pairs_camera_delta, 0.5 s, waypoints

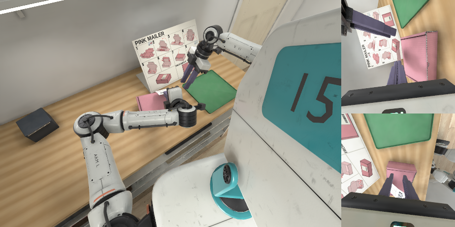R 72 -151 798, -36 60 72, 31 80 -51, 34. L -19 -92 741, -28 -39 88, 14 89 44, 0. Base. Camera 744, 3 -54 -84

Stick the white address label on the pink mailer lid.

R: position x=-40 y=+14 z=+6 | L: position x=+2 y=+39 z=+36 rotation rx=+0.0 ry=+0.1 rz=+0.0 grip=-1 | base forward=+0 left=+0 turn_left=+0.0
